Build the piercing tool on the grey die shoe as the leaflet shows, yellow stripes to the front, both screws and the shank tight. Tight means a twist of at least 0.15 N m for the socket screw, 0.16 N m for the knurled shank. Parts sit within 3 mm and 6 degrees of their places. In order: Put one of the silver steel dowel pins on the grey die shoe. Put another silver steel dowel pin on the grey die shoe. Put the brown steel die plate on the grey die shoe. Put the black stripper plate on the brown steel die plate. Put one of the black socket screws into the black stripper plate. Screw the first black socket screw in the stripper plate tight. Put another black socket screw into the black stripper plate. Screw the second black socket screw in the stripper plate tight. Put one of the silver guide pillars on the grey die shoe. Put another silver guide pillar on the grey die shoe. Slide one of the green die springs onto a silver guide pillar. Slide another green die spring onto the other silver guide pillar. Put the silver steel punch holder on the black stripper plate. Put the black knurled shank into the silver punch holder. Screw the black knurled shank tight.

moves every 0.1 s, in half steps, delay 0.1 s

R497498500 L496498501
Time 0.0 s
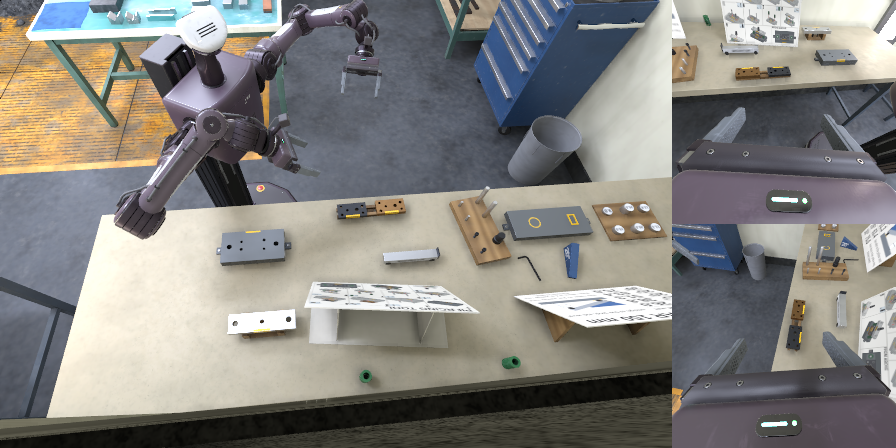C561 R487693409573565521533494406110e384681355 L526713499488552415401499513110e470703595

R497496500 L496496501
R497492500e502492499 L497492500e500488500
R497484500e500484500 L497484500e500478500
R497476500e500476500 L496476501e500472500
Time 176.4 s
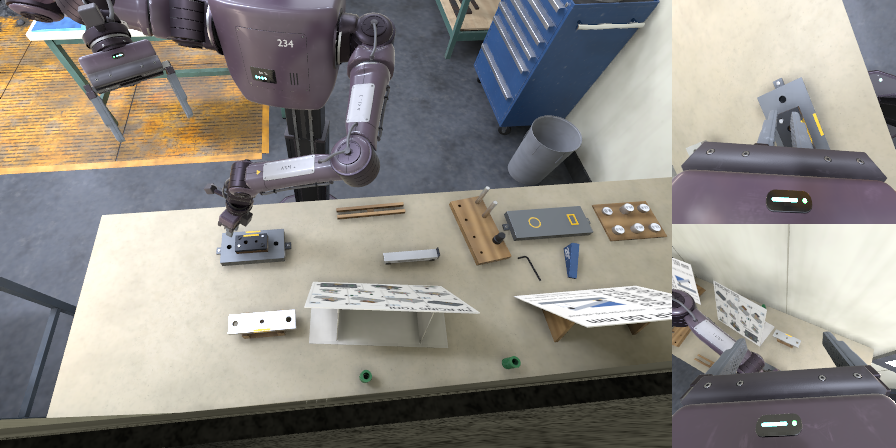C561 R424613361539565435418494444110e344601445 L422738374460590486525526593019e522648371

L494462499516450548500
L496464498519454549500
L496468498519462543500
L497472500516472535500
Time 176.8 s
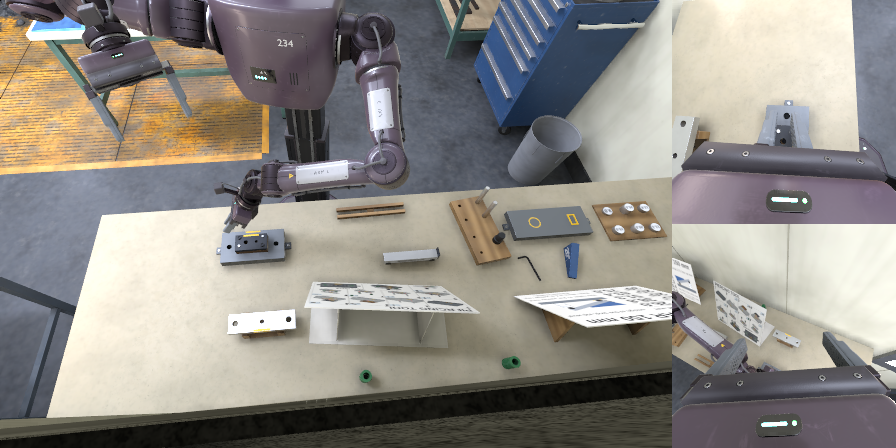C561 R424613361539565435418494444110e344601445 L421730373437574478481513597019e538655375

L498474501512480526500
L497480502510488517500
L498488501504494509500
hold
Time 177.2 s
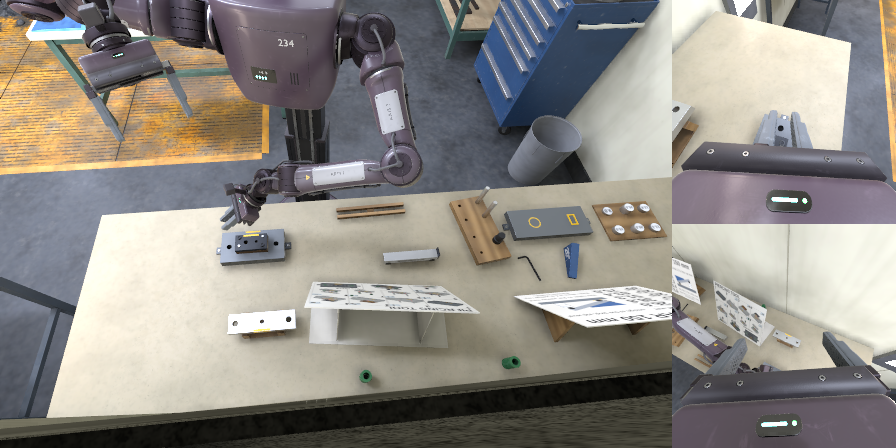C561 R423613361539565435418494444110e344601446 L420725373428565475467500594019e543658377

hold
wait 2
L502500503
R504508502e500510497 L502510503e500510500
R502524503e500526497 L502526503e500526500
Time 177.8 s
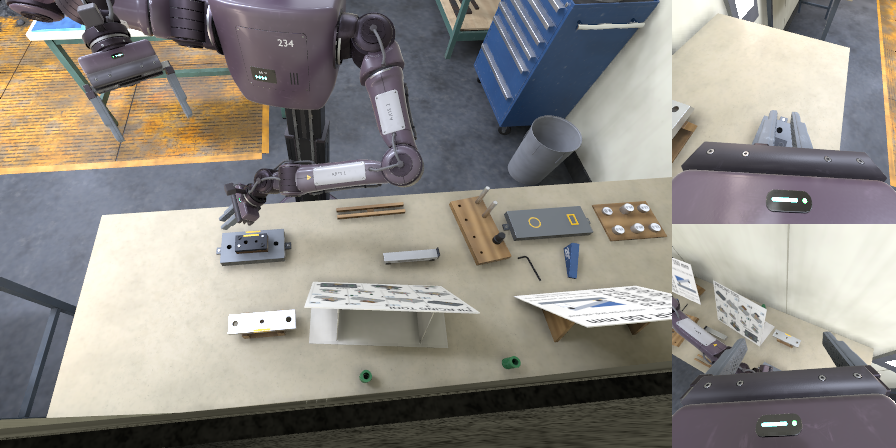C561 R424613361539565435418494444110e344602445 L420725373428564474467500594019e543659377

R502540503e500540497 L503540500e498538501
R504548502e499544498 L503546500e498542501
R504544502e499542498 L501544502e498542501
R504538502e500538497 L502538503e497540500
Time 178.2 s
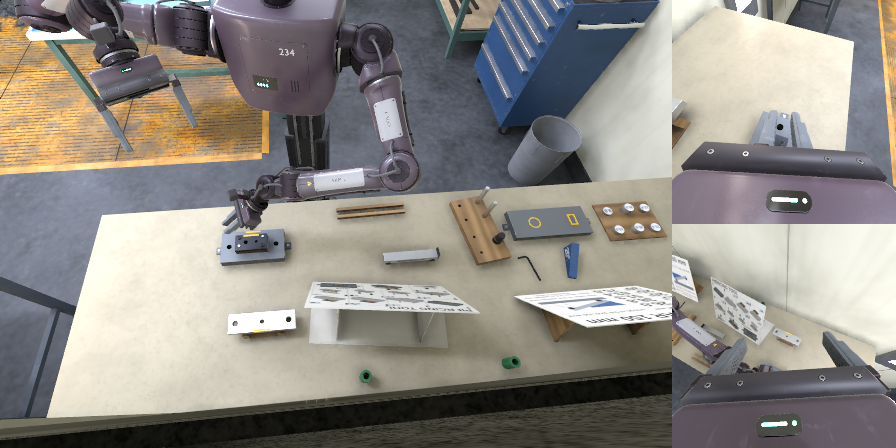C561 R423623361539566435418494444110e344611446 L420734373428565474467500594019e543668378

R504532502e502536496 L502532503e499536498
R502518503e504528495 L504520502e500530497
R502504503
hold
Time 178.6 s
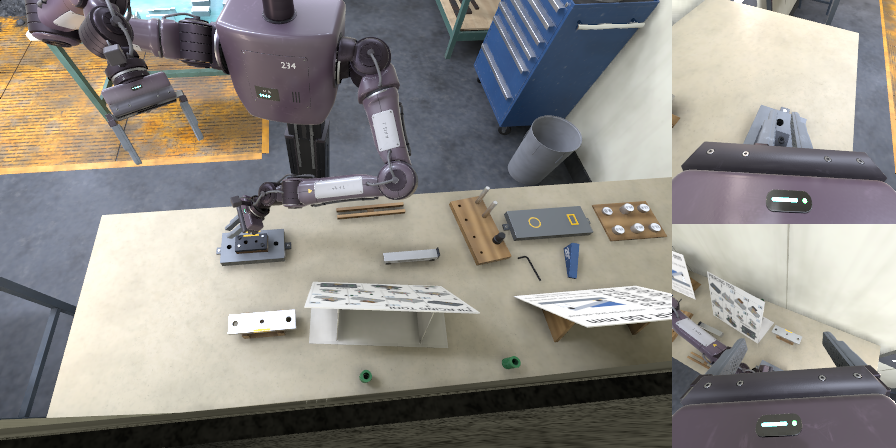C561 R423629361539565435418494444110e344617445 L420740373428564474467500594019e544674377

L501498502
hold
hold
R504500502 B501500503
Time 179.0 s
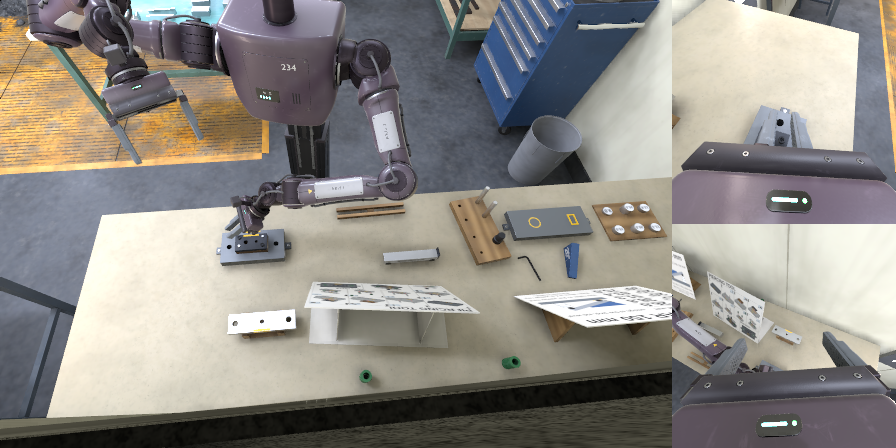C561 R423628361539565435418494444110e344617446 L420740373428565474467500594019e543674377

B503500511
B505499522
B508499533
B512499544
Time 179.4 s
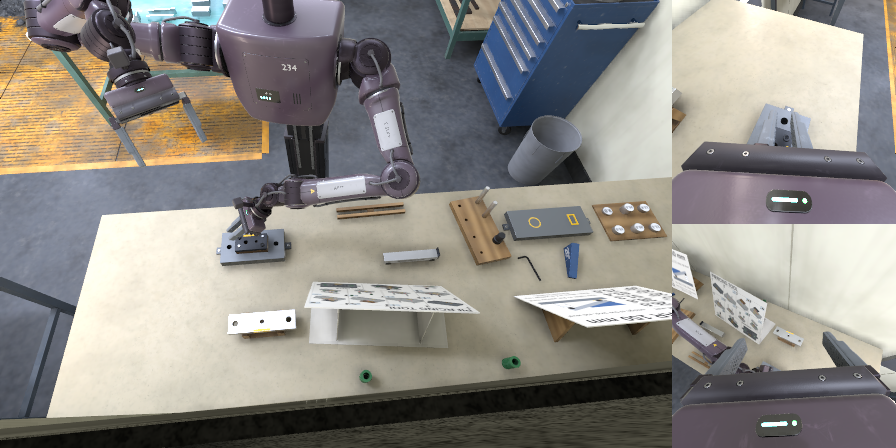C561 R428628357542565437420494440110e345617435 L424740369429565471462500593019e548674380

B514499553
B516498561
B517499567
B519499573
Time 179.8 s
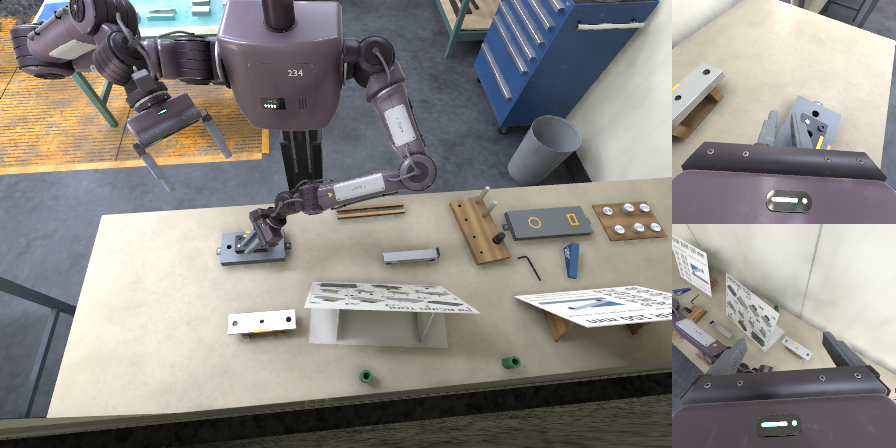C561 R446629344552565445432494427110e352617406 L440740355435565459447500585019e562674388

B519499576
B520498577
B520499576
B519499573
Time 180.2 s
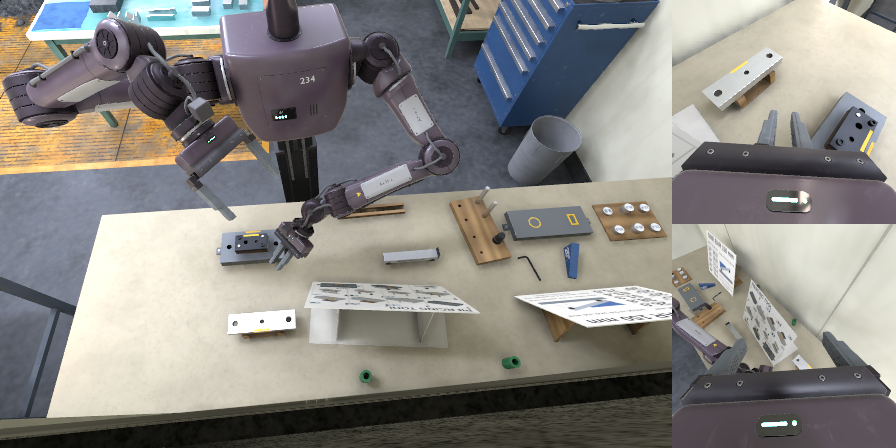C561 R478629332565565461453494412110e368617371 L469740341448565444427500568019e577674403

B518499569
B516498564
B514499556
B512499547
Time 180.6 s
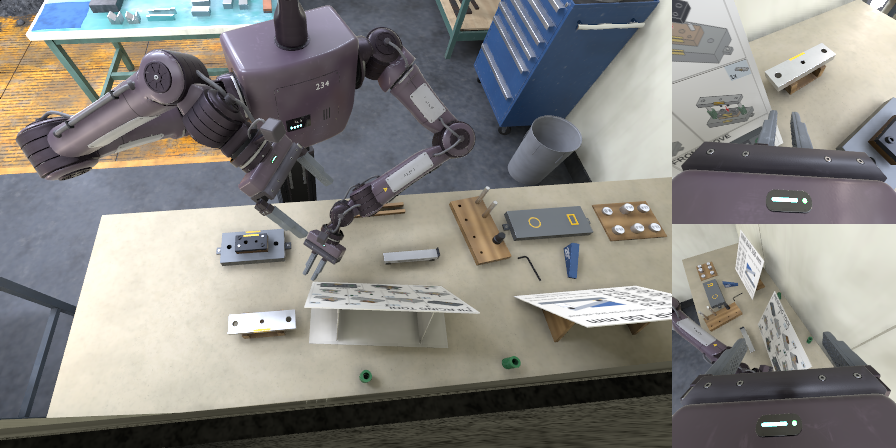C561 R501629329571566473469494405110e388617345 L490740336459565436416500554019e586674418

B510499537
B507499527
B504500515
hold
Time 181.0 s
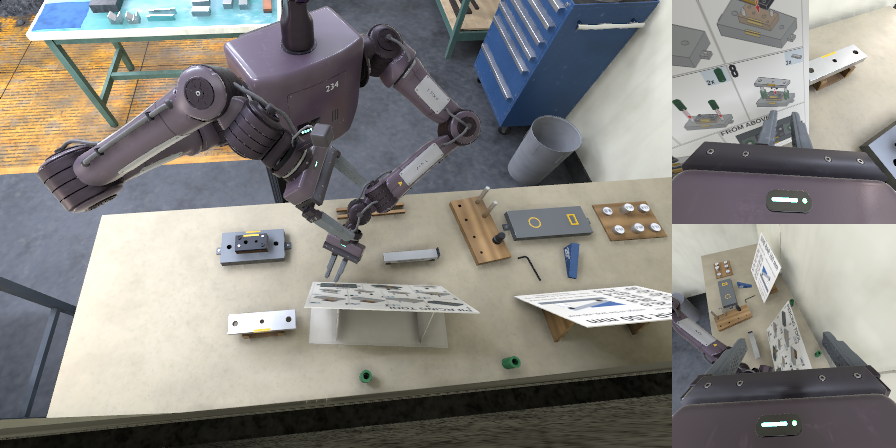C561 R515629329573566481480494402110e398617335 L503740335466565432411500545019e589674424

hold
hold
hold
hold
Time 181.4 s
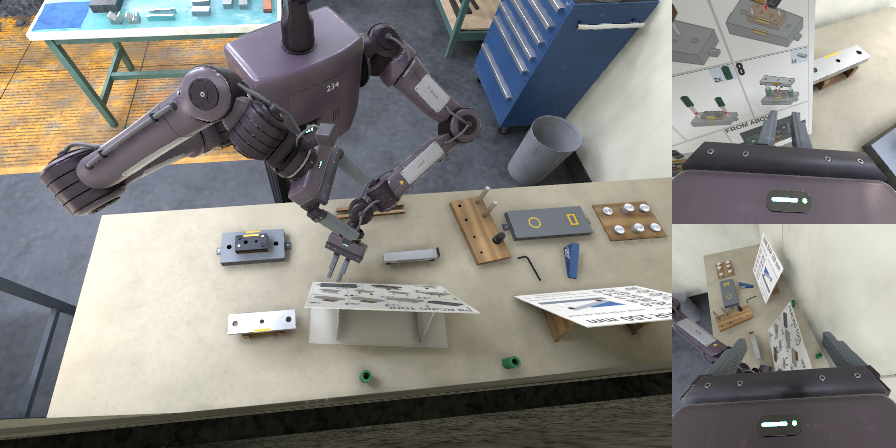C561 R514628329573565480480494402110e398617335 L503740335466564432411500545019e589674424

hold
hold
hold
hold
